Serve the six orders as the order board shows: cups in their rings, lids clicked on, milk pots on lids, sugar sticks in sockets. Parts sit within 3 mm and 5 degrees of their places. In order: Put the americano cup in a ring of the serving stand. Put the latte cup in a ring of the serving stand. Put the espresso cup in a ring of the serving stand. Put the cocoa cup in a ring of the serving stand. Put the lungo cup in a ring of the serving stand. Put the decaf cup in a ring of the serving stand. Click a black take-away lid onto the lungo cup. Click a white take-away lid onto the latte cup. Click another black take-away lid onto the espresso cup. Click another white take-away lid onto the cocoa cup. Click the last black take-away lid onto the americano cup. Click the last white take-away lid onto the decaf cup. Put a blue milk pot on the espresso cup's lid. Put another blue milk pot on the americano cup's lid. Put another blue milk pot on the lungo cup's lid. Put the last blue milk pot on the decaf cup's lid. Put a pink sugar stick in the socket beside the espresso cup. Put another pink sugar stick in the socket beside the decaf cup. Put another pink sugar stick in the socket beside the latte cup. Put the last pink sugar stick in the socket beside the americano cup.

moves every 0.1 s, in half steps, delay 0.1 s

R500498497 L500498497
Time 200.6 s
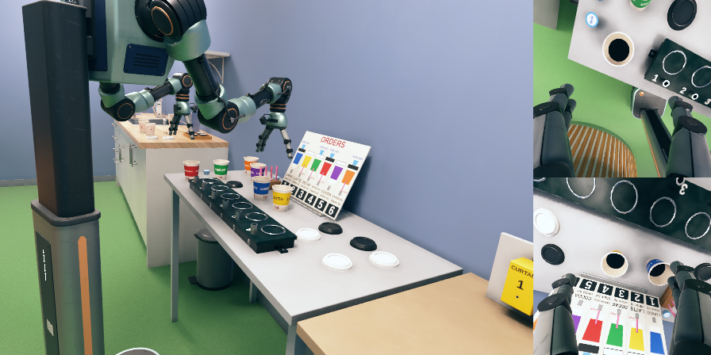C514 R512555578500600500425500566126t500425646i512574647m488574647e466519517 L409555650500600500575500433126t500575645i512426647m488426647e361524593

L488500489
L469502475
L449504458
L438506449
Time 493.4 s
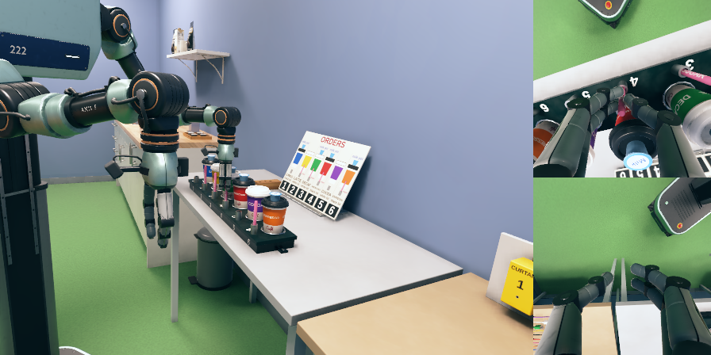C514 R460562392500600500454500589024t500479646i512520646m488520647e385516418 L471582545500600500488500599001t500510645i512494646m488490647e400523583

Lt500501500i500499500m500499500
Lt500502500i500497500m500498500
Lt500503500i500496500m500496500
Lt500504500i500495500m500495500
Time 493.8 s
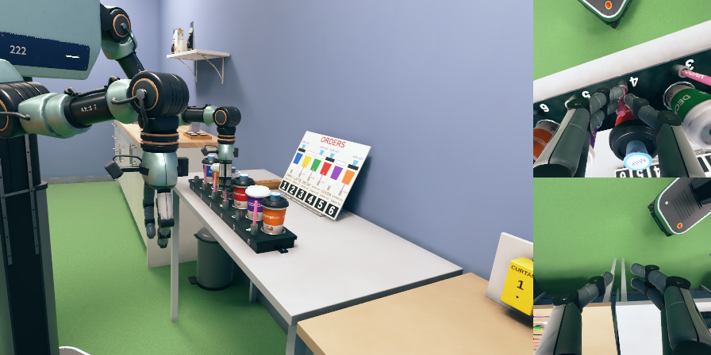C514 R460562392500600500454500589024t500479646i512520646m488520647e385516418 L471582545500600500488500599004t500512646i512493646m488489648e400523583

Lt500509499i500489500m500490499
Lt500507500i500490501m500492499
Lm500495499
Lt500502500i500496500
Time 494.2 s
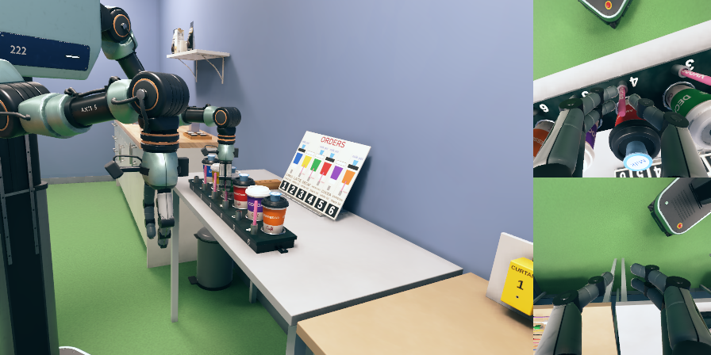C514 R460562392500600500454500589024t500479646i512520646m488520647e385516418 L471582545500600500488500599019t500519645i512484646m488481647e400523583

Li500498500
hold
hold
L497492500
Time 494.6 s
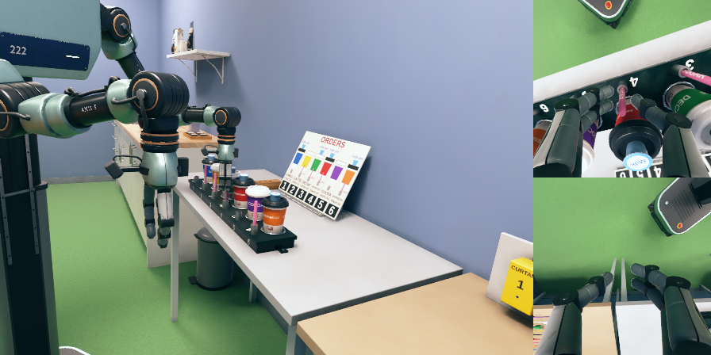C514 R460562392500600500454500589024t500479646i512520646m488520647e385516418 L471582545500600500488500599024t500521645i512481646m488480647e400523583

L497464500
L496432498503500500500t500505500i500495500m500496500
L488404494t500511500i500489500m500490500
L472392486
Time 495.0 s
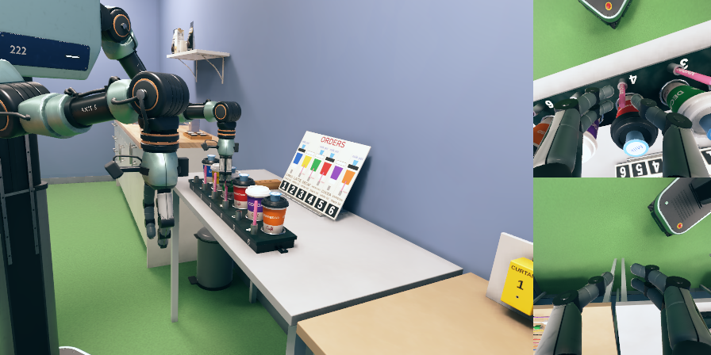C514 R460562392500600500454500589024t500479646i512520646m488520647e385516418 L470576545500600500488500599025t500522645i512480647m488479647e401521585

L442414471m500493500
L414452457
L410490455
L426510463
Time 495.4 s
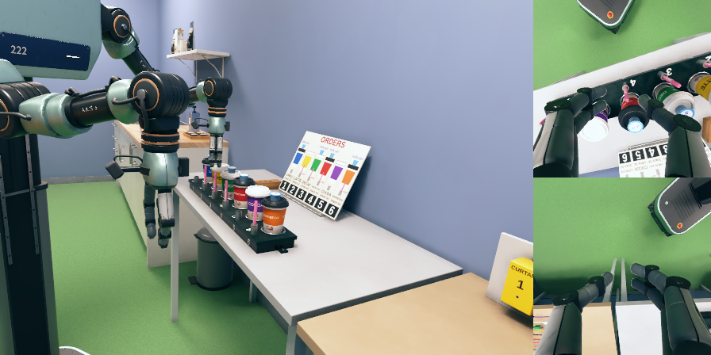C514 R460562392500600500454500589024t500479646i512520646m488520647e385516418 L460559540501600501488499599045t500532645i512470647m488470647e402514592

L457514479
L484506492
hold
hold
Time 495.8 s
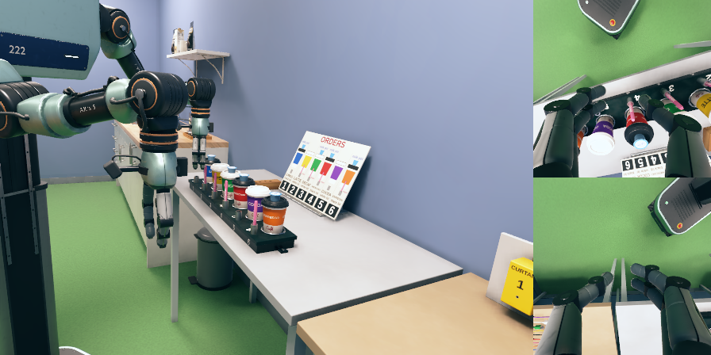C514 R459562392500600500454500589024t500479646i512520646m488520647e385516418 L450561535500600501488499599045t500532645i512470647m488470647e395520589

hold
hold
hold
hold
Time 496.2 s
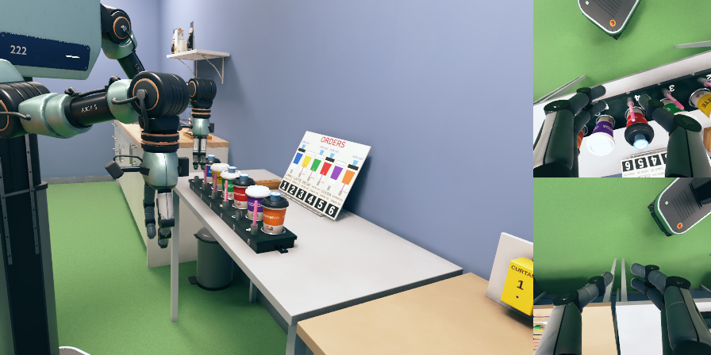C514 R460562392500600500454500589024t500479646i512520646m488520647e385516418 L451561535500600501488499599045t500532645i512470647m488470647e395520589

hold
hold
hold
hold
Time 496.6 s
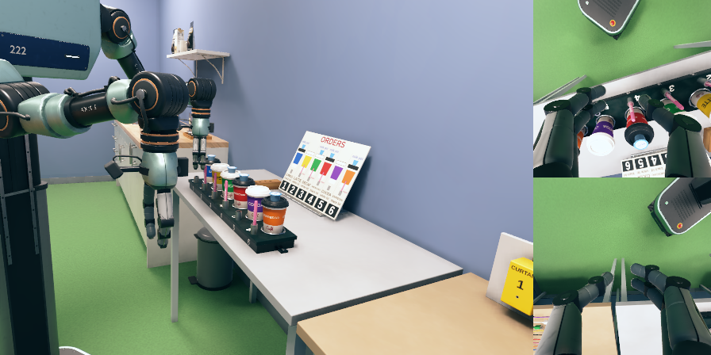C514 R460562392500600500454500589024t500479646i512520646m488520647e385516418 L451561535500600501488499599045t500532645i512470647m488470647e395520589

hold
hold
hold
hold
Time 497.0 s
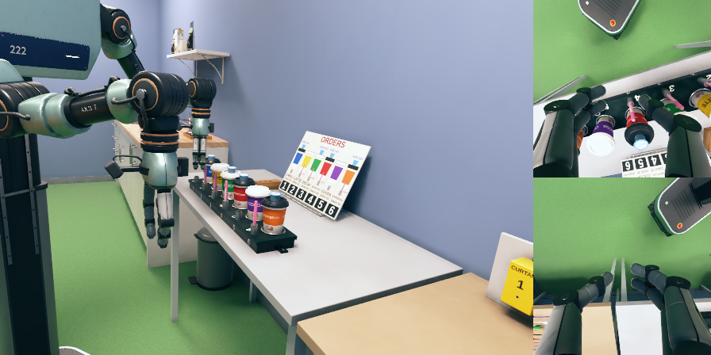C514 R460562392500600500454500589024t500479646i512520646m488520647e385516418 L451561535500600501488499599045t500532645i512470647m488470647e395520589

hold
hold
hold
hold
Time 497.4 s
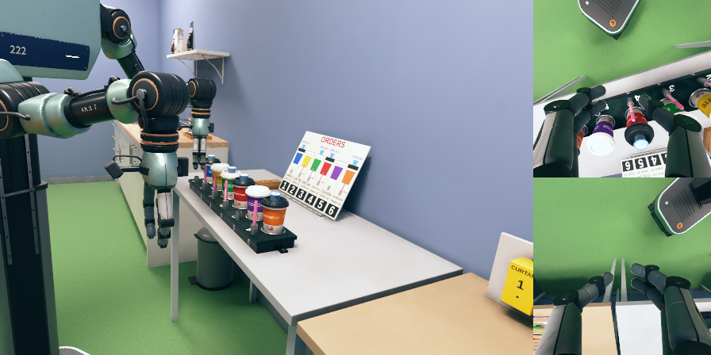C514 R460562392500600500454500589024t500479646i512520646m488520647e385516418 L451561535500600501488499599045t500532645i512470647m488470647e395520589

done
